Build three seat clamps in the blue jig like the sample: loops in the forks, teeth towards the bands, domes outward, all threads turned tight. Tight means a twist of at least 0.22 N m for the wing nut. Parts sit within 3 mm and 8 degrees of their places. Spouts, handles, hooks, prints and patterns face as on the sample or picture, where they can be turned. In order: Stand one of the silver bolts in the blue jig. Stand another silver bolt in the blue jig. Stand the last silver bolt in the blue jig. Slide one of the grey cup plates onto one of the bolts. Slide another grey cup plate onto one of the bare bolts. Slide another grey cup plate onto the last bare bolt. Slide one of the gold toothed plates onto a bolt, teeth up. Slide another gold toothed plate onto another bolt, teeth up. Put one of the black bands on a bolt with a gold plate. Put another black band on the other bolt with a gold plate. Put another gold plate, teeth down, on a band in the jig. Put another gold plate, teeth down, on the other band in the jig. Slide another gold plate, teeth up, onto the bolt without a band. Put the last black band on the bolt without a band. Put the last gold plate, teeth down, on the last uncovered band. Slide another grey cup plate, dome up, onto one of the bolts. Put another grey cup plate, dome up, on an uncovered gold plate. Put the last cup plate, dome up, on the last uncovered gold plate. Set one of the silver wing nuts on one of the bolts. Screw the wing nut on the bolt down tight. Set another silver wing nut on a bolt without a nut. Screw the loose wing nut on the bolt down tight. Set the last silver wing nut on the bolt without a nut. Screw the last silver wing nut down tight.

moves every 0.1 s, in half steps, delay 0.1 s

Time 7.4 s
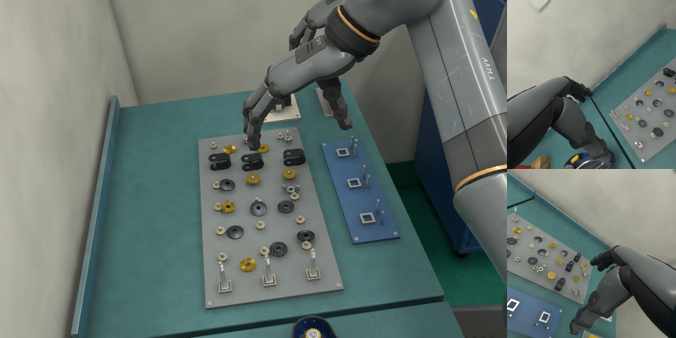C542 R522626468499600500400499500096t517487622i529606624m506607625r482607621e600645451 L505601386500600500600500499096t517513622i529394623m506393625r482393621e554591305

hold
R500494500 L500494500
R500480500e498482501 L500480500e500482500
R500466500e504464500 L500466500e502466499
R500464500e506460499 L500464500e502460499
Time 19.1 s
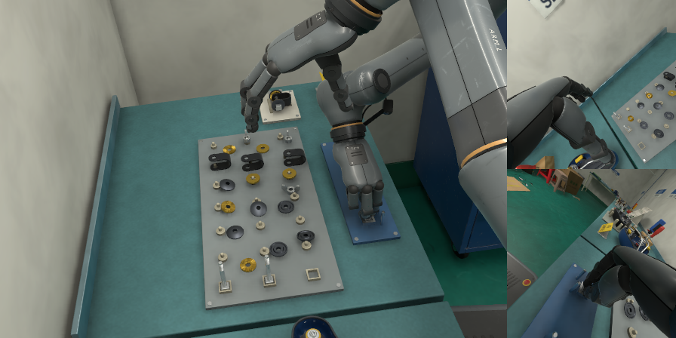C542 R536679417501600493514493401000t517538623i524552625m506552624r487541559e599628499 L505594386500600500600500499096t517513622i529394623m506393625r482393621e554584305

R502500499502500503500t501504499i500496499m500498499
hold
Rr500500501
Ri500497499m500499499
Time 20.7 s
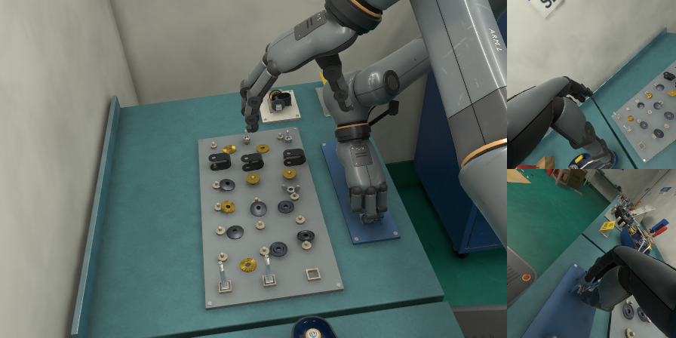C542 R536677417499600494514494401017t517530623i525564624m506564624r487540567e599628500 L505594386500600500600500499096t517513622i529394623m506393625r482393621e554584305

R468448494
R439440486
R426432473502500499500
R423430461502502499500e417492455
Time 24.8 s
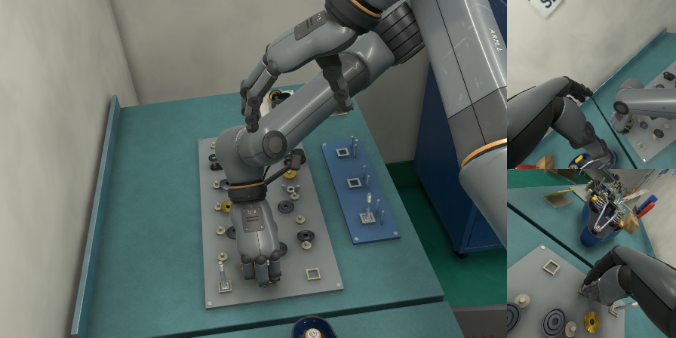C542 R489679384500600498512498401000t517538624i524556625m506553625r487540567e553612460 L505594386500600500600500499096t517513622i529394623m506393625r482393621e554584305

Rt501506498m500500499r500500497
Rt501506498i500496499m500497500
Rr500500497
Rr500500497
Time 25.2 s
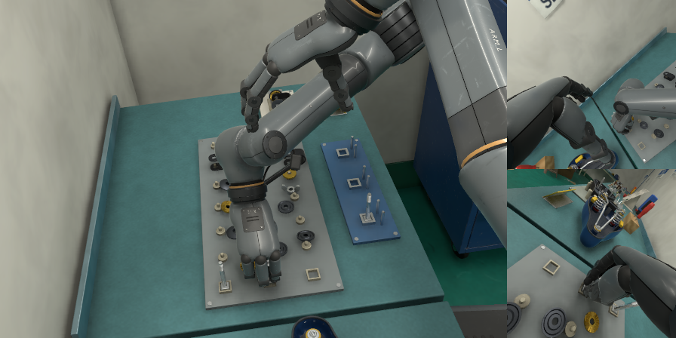C542 R489679384500600498512498401000t517540623i524556625m506553624r487540564e553612460 L505594386500600500600500499096t517513622i529394623m506393625r482393621e554584305

Rr500500497
Rt500506498i500496498m500499499r500500497
R500496500
R500488500r500501498
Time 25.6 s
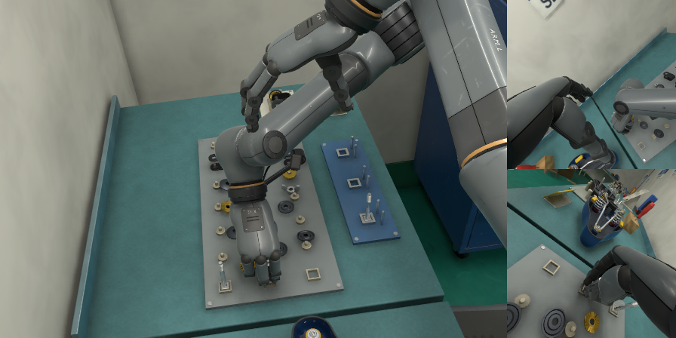C542 R489679384500600498512498401000t517540623i524555625m506552624r487540561e553612460 L505594386500600500600500499096t517513622i529394623m506393625r482393621e554584305

R501478502
R502470503
R513472520497500499500
R531478546495500496500
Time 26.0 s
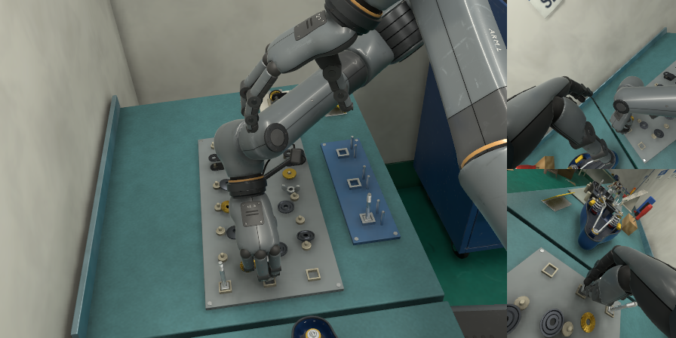C542 R489674385500600498512498401000t516540623i524555624m506553624r487541559e553612464 L505594386500600500600500499096t517513622i529394623m506393625r482393621e555584305

R547486572492500491500
R555490584490498488500
R558494589487498487500
R558496589487498487500
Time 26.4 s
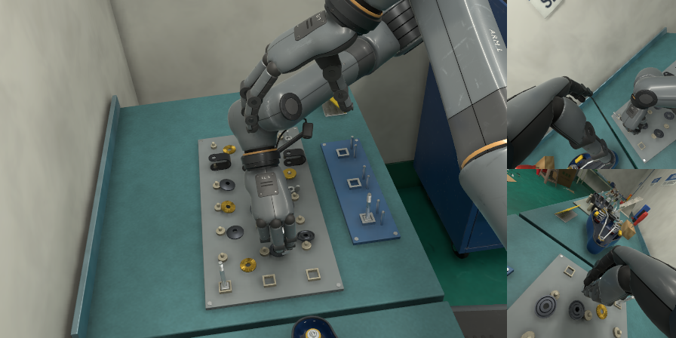C542 R499671400506599492512491401000t516540623i524555624m506553624r487541559e563618482 L505594386500600500600500498096t517513622i529394623m506393625r482393621e555584305

R559496590486498485500
R559494590485498483500e555502572
R559494590486498485500
R557494592488498484500
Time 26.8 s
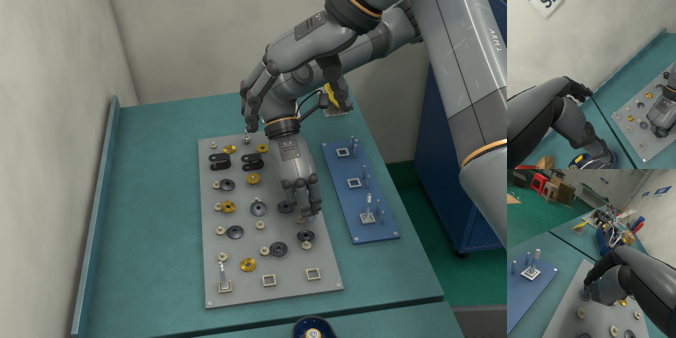C542 R512670418515597481511480403000t516540623i524555624m506553624r487541559e576619498 L505594386500600500600500498096t517513622i529394623m506393625r482393621e555584305

R557496587489498486500
R555496584490498488500
R546496570492498491500t502505499m500498499r500501499
R535496551494498494500
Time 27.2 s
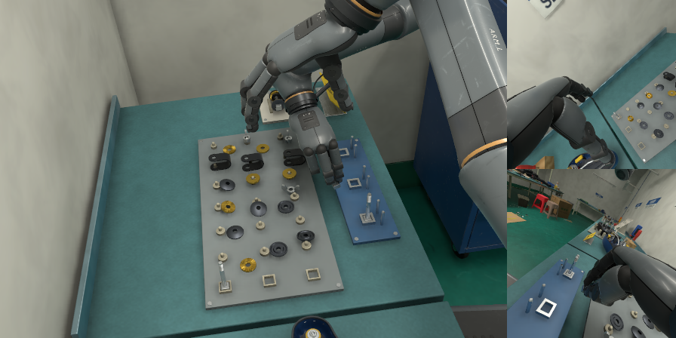C542 R524669436524594474510471405000t516540623i524555624m506553624r487542559e588618509 L505594386500600500600500498096t517513622i529394623m506393625r482393621e555584305

R519498531
R508500514
R501500502501500497500
hold
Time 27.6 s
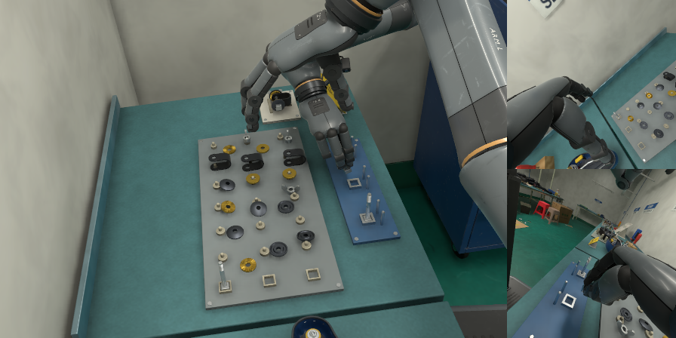C542 R528668442525593472510469405000t517540623i524555624m506553624r487542558e591617511 L506594386500600500600500499096t517513622i529394623m506393625r482393621e555584305

hold
R508510502
R517518504
R522526505
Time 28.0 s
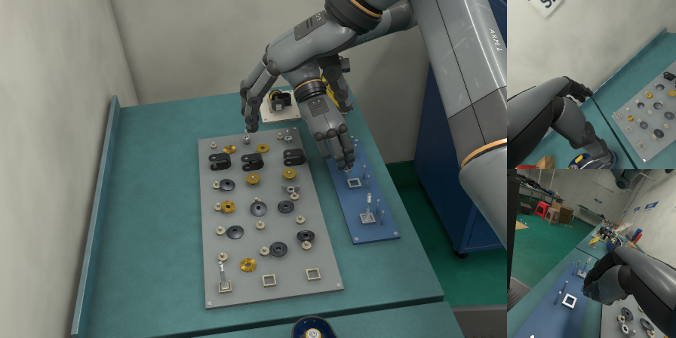C542 R529670442526592473510469405000t517540623i524555624m506553624r487542558e592617511 L505594386500600500600500499096t517513622i529394623m506393625r482393621e555584305

R522528505
R517526504
R508522502
R502516499
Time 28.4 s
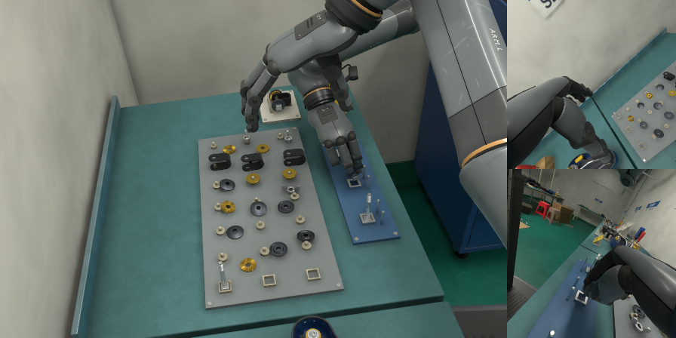C542 R533675443526593473510469405000t517540623i524555624m506553624r487542558e594618511 L506594386500600500600500499096t517513622i529394623m506393625r482393621e555584305

R499512498
R495506503
R494504506
R493502507
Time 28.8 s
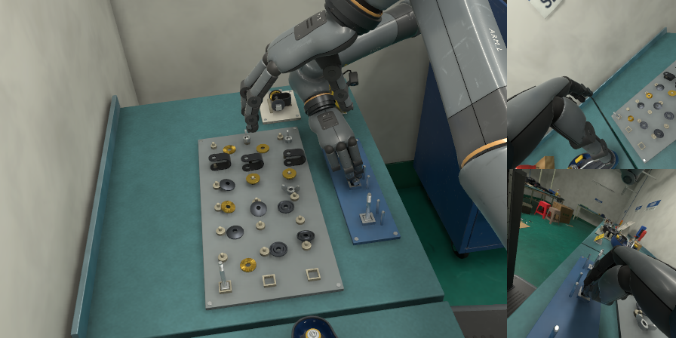C542 R532678443526592473510469405000t517540623i524555624m506553624r487542558e594619510 L505594386500600500600500499096t517513622i529394623m506393625r482393621e554584305

R493500504501500502500
R498498501505500508500
R503500498512500516500
R508500495514500519500
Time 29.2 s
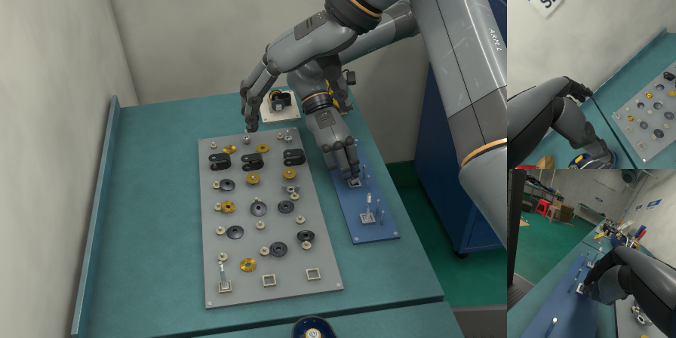C542 R531678444523594475511472405000t517540624i524556624m506553624r487542558e595618511 L505594386500600500600500499096t517513622i529394623m506393625r482393621e554584305

R509500492514500519500
R508502495515502517500
R507504493515502517500
R510504494514500519500
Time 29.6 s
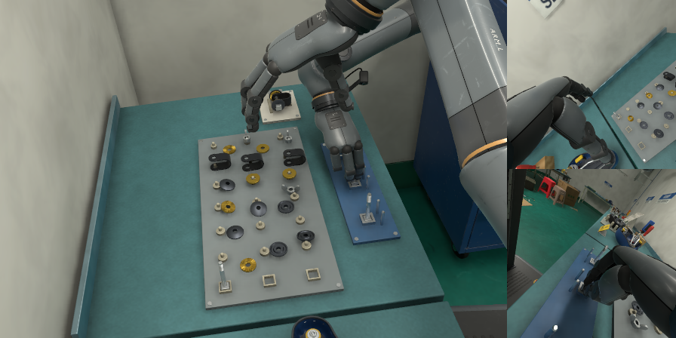C542 R533678443510599486513485402000t517540624i524556624m506553624r487542558e599617514 L506594386500600500600500499096t517513622i529394623m506393625r482393621e554584305

R510502494513500518500
R507500496507500512500
hold
hold
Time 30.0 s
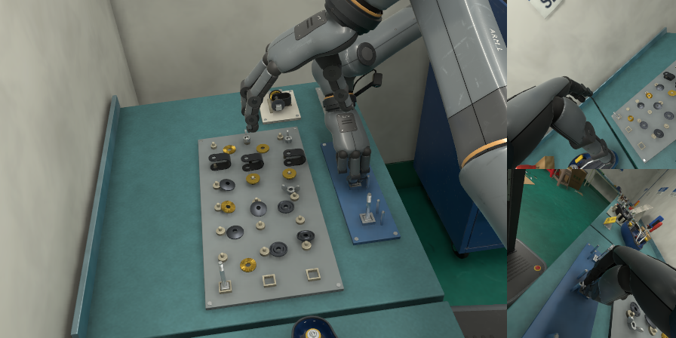C542 R534679443499600494514494401000t517540623i524556624m506553624r487542558e602616515 L506594386500600500600500499096t517513622i529394623m506393625r482393621e554584305

hold
Rt500504498i500497499m500499499r500500501
Rt500499499i500501500m500504500r500499504
Rt500492500i501506500m500509500r500499505
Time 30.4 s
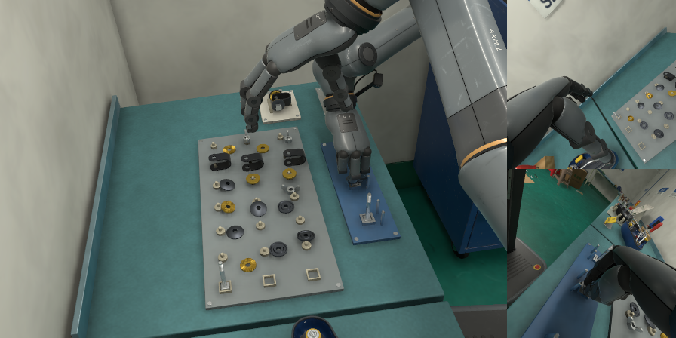C542 R534679443499600493514494401000t517540623i524556624m506553624r487542558e602616515 L505594386500600500600500499096t517513622i529394623m506393625r482393621e554584305

Rt500491501i501507500m500510501r500499506
Rt500492501i501506500m500508501r500499505
Rm500503500r500499504
Ri500501500
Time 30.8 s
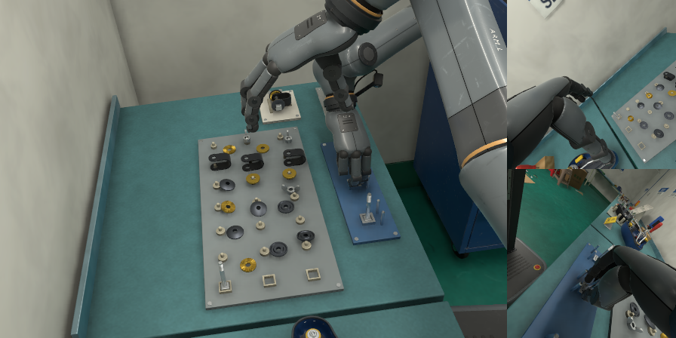C542 R534679442499600493514494401015t517531624i525563624m506563625r487541566e602616515 L505594386500600500600500499096t517513622i529394623m506393625r482393621e555584305

hold
hold
hold
R500490500
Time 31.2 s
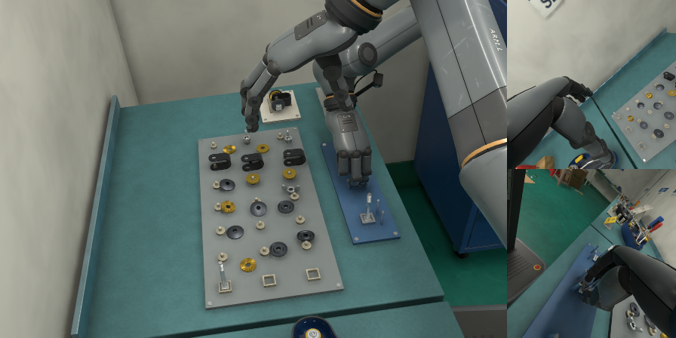C542 R534679442499600493514494401016t517530624i525563624m506563624r487540567e602616515 L505594386500600500600500499096t517513622i529394623m506393625r482393621e555584305

R500472500
R486458497502502499500
R462454493502508499500
R440462479499520498500
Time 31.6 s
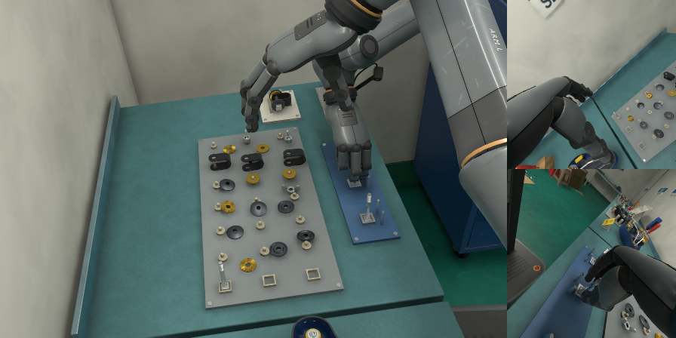C542 R533674442499600494514494401017t517530624i525563624m506563624r487540567e601615516 L506594386500600500600500499096t517513622i529394623m506393625r482393621e554584305

R424480458499534498500
R420492444501546497500
R427496440501550497500
R436500443500552500500
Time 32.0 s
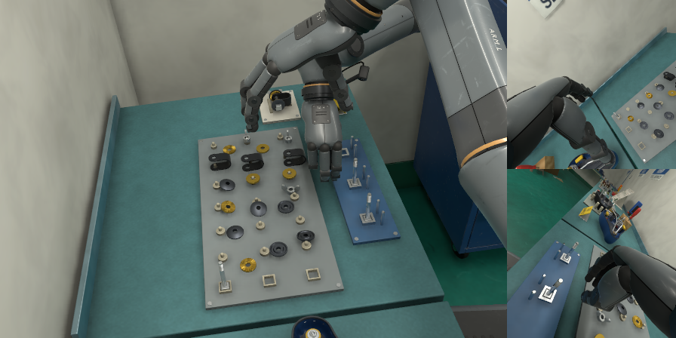C542 R518668435500600494491494401017t517530624i525563624m506563624r487540567e592618510 L505594386500600500600500499096t517513622i529394623m506393625r482393621e554584305

R440500446500552500500
R442500449500552500500
R443500451502554499500
R445502450502554499500
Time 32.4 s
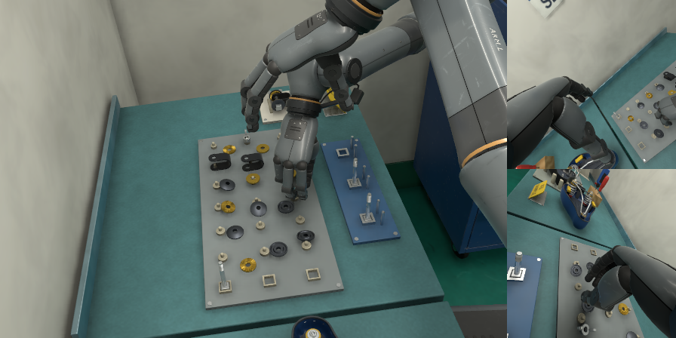C542 R504668423499600494455495411017t517530624i525563624m506563624r487540567e587625499 L506594386500600500600500499096t517513622i529394623m506393625r482393621e554584305

R443502451503552501500
R443502451503552501500
R443502451502552499500
R441502447502552499500
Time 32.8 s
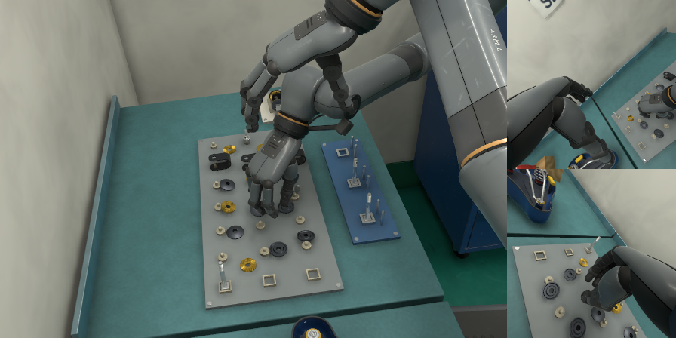C542 R491668411499600496421497438017t517530624i525563624m506563624r487540567e581631479 L505594386500600500600500499096t517513622i529394623m506393625r482393621e554584305

R438502442502552499500e449490426
R436502439503550498500e426468442
R428500439504548500500e414450445
R434500444503540501500e421444446
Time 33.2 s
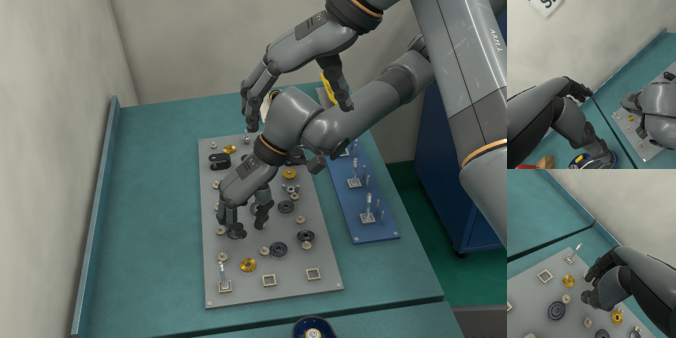C542 R477668399500600497404500471017t517530624i525563624m506563624r487540567e567625465 L506594386500600500600500499096t517513622i529394623m506393625r482393621e554584305

R450500458501528502500e446454451
R471500476501516502500e472474466
Re490492485
hold
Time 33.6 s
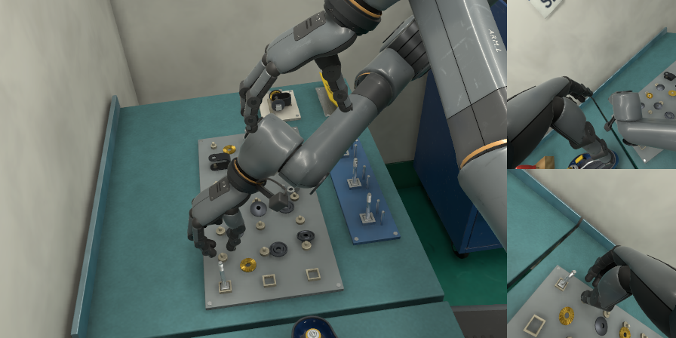C542 R468668391500600499401500488017t517530624i525563624m506563624r487540567e559619458 L505594386500600500600500499096t517513622i529394623m506393625r482393621e554584305

hold
hold
hold
R500510481
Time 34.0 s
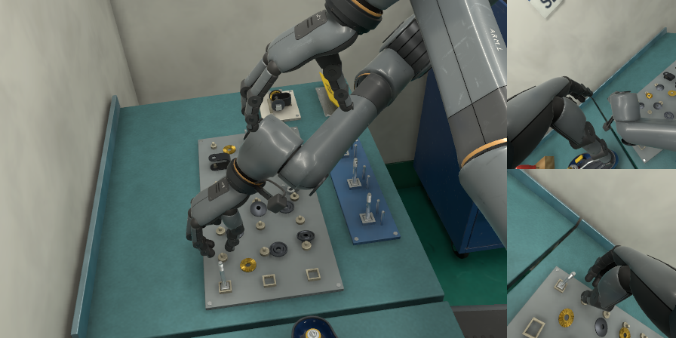C542 R468668391499600499401499489017t517530624i525563624m506563624r487540567e559619457 L505594386500600500600500499096t517513622i529394623m506393625r482393621e554584305

R504522465
R508528453501498502500
R508532453
R504534469501500502500e494488471
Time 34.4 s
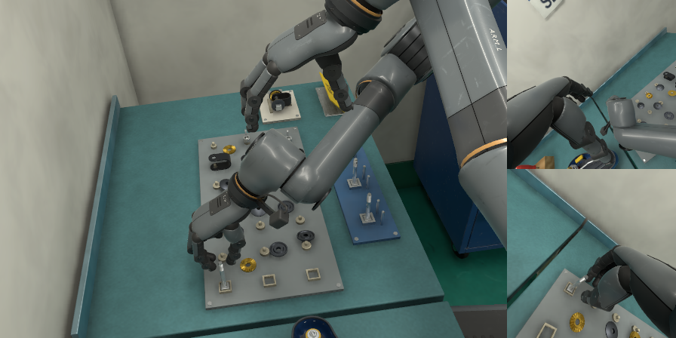C542 R469673384499600499401499488017t517530624i525563624m506563624r487540567e559617449 L505594386500600500600500499096t517513622i529394623m506393625r482393621e554584305

R503532489e490488492
R500518500
hold
hold
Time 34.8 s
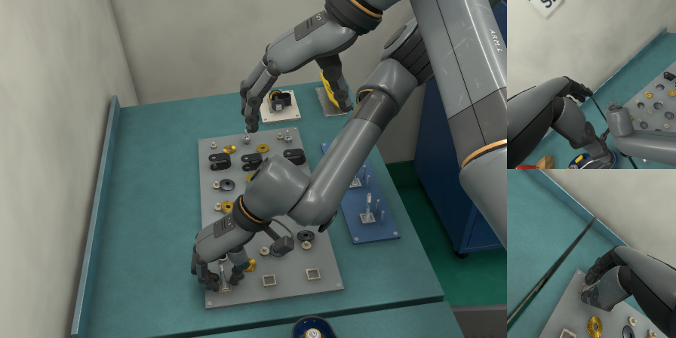C542 R469678381498600500401498488017t517530624i525563624m506563624r487540567e558616448 L505594386500600500600500499096t517513622i529394623m506393625r482393621e554584305

hold
Rt500504499i500498500m500498500
Rt500506499i500496500m500496500
R499500503t500505500i500496500
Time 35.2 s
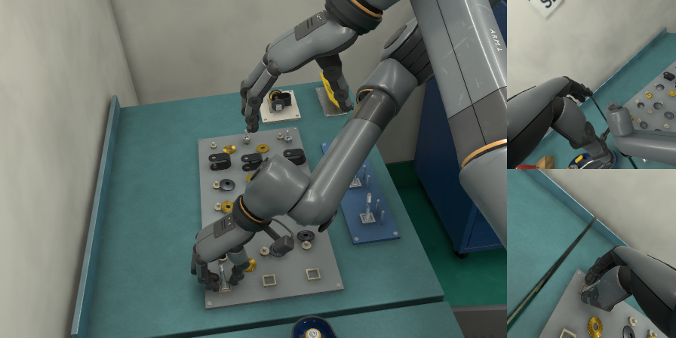C542 R469678381498600499401498488015t517531624i525563624m506563624r487540567e558616448 L505594386500600500600500499096t517513622i529394623m506393625r482393621e554584305

Ri500496500m500496500
Rt500503500i500496500m500496500
Rt500504500i500495500m500496500
Rt500504500i500495500m500496500
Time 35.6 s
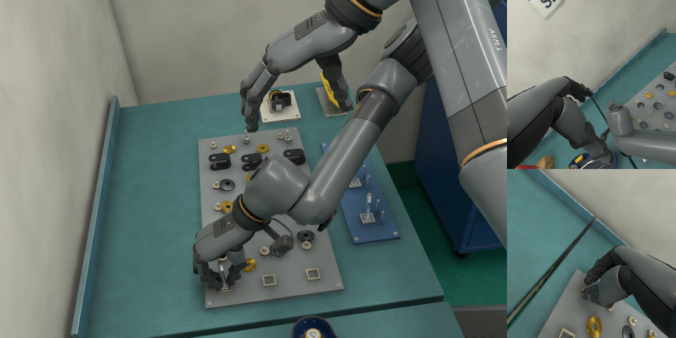C542 R469678381498600499401498488004t517537624i524557625m506557624r487540567e558616448 L505594386500600500600500499096t517513622i529394623m506393625r482393621e554584305

Rt499500500i500495500m500496500
Rt500501500i500499500
Rt501505498i500498499m500500499r500500499
Rt501508498r500500497
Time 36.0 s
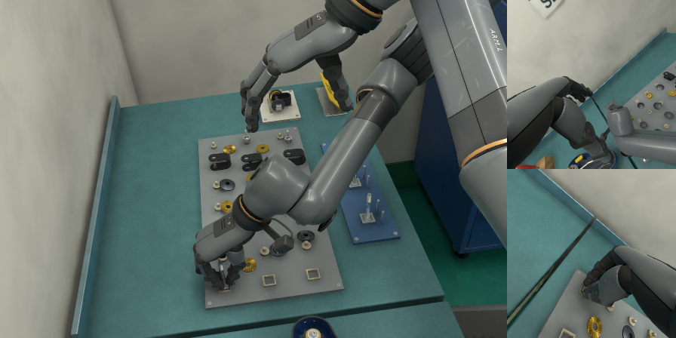C542 R469678381498600499401498488001t517537624i524554625m506553624r487540567e558616448 L505594386500600500600500499096t517513622i529394623m506393625r482393621e554584305

Rt501506498
Ri500497499m500499500r500500497
Ri500496499m500498500r500500497
Rt500504499
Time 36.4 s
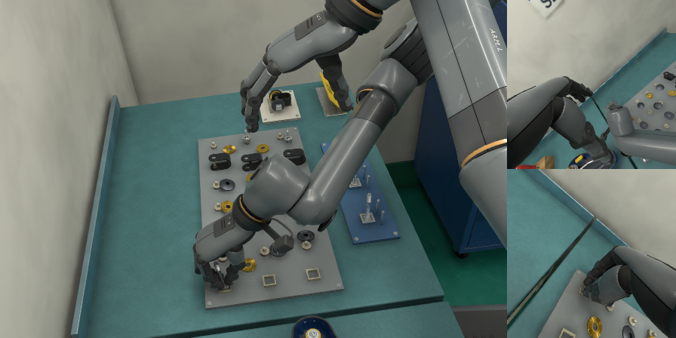C542 R469678381498600499401498488000t517539623i524555625m506555624r487540563e558616448 L506594386500600500600500499096t517513622i529394623m506393625r482393621e554584305

hold
R500498500r500501499
R500496500
R500494500
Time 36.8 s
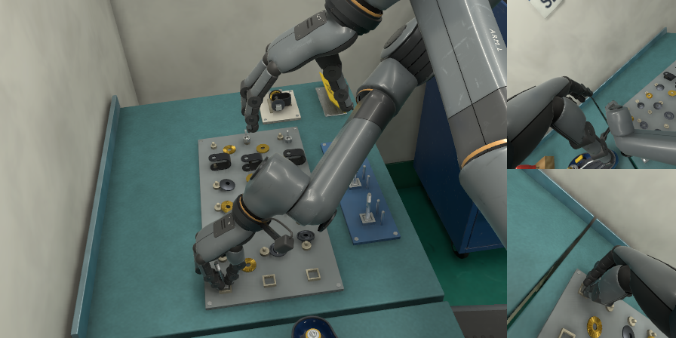C542 R469678381498600499401498488000t516539623i524554625m506554624r487541561e558616448 L505594386500600500600500499096t517513622i529394623m506393625r482393621e554584305

R500492500
R500488500
R502482503
R510474515499494498500
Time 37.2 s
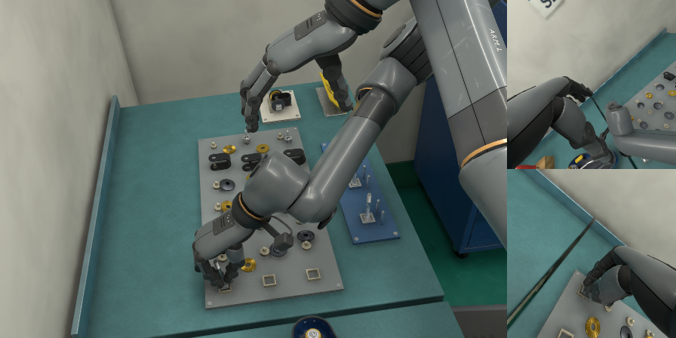C542 R469676381498600499401498488000t516539623i524554625m506554624r487541561e558616450 L505594386500600500600500499096t517513622i529394623m506393625r482393621e554584305

R521472534498486497500
R539480563497474495500
R553490585494464494500t501506498r500500499e533526624
R560494592491458494500i500496498m500498499e536514633
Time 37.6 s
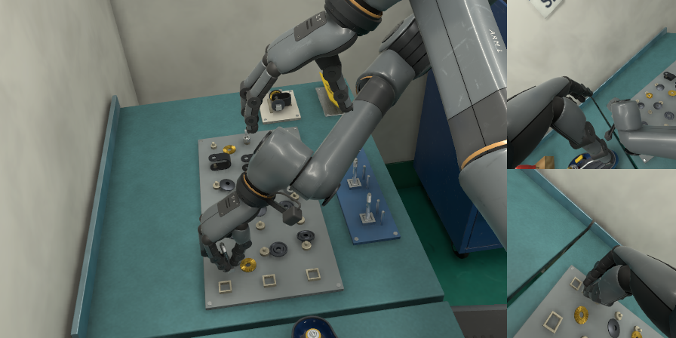C542 R475671391501600498403500475000t516539623i524554625m506554624r487541561e562621469 L505594385500600500600500499096t517513622i529394623m506393625r482393621e555584305

R558494589490454495500r500501498
R554496582490452495500
R551498577490452495500
R548498574489454493500r500500499
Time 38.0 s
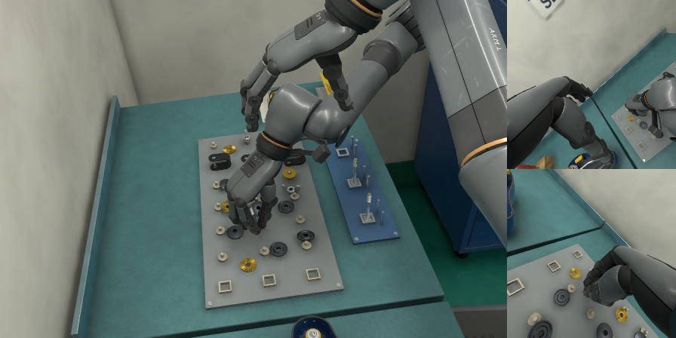C542 R486671407505600493415500448000t516540623i524554624m506554624r487542559e568620488 L505594386500600500600500498096t517513622i529394623m506393625r482393621e554584305

R546496573487454494500
R544496574486454497500
R543496572486454497500
R543496572486454497500
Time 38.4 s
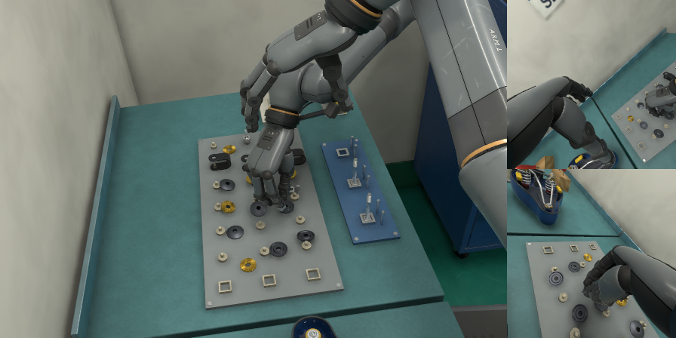C542 R497670424511598487440496420000t516540623i524554624m506554624r487542558e574609509 L505594386500600500600500499096t517513622i529394623m506393625r482393621e554584305

R545496571485454498500
R547496575485454498500
R548496576483456499500
R549494582481456500500
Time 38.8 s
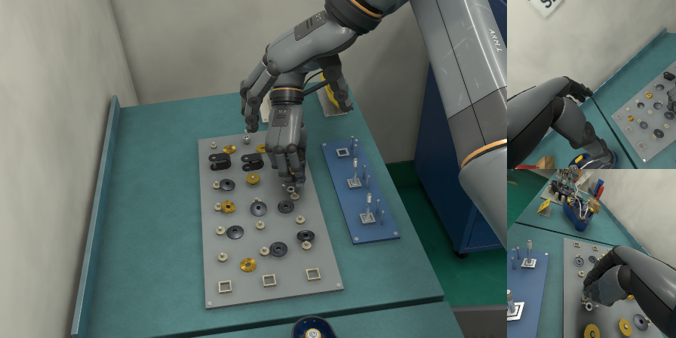C542 R508669440517597481470487406000t516540623i524554624m506554624r487542558e579604517 L505594386500600500600500499096t517513622i529394623m506393625r482393621e554584305

R552496587481456500500
R554496589484458501500
R555496588486464500500
R545496571488474500500
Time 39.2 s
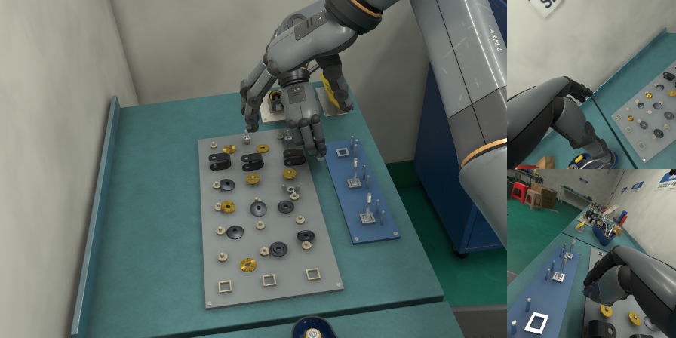C542 R519668458522594476500475403000t516540623i524554624m506554624r487542558e585602521 L505594386500600500600500499096t517513622i529394623m506393625r482393621e554584305

R531498549493484500500
R516500525496492498500
Rt501504499i500498499m500499499
R500500500r500500501
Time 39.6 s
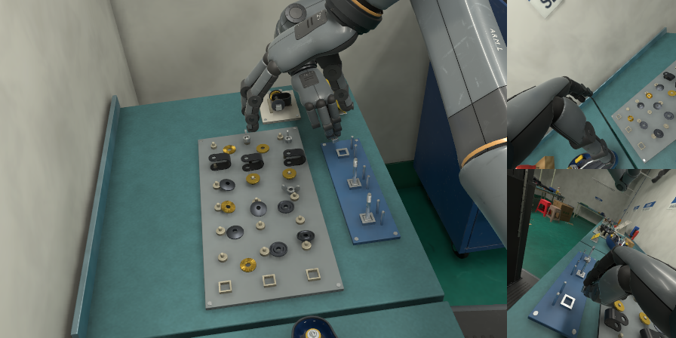C542 R525668466525593474510470405000t516540623i524554624m506554624r487542558e587601522 L506594386500600500600500499096t517513622i529394623m506393625r482393621e554584305

hold
R501502502r500500502
R509510504
R517518504
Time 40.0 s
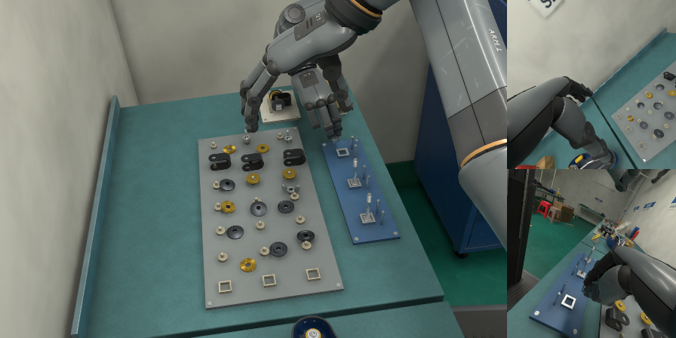C542 R525668467526593474510470405000t517540623i524554624m506554624r487542560e587601522 L505594386500600500600500499096t517513622i529394623m506393625r482393621e554584305

R520526506
R521530508
R517528504
R508522502497500499500e498504497
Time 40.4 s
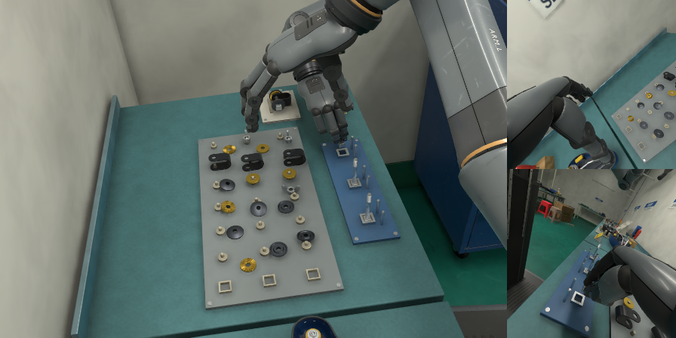C542 R530674468526593474510470405000t517540623i524554624m506554624r487542560e590602522 L505594386500600500600500499096t517513622i529394623m506393625r482393621e554584305

R503518501
R498512501500500500500
R497508502
R493504504
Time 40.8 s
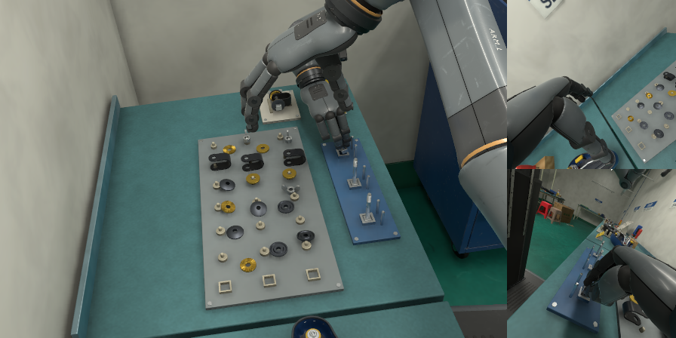C542 R530678468526593473510469405000t517540623i524554624m506554624r487542560e589603521 L505594386500600500600500499096t517513622i529394623m506393625r482393621e554584305

R492502505
R493500504501500502500
R498500501507500507500
R503498498512502516500
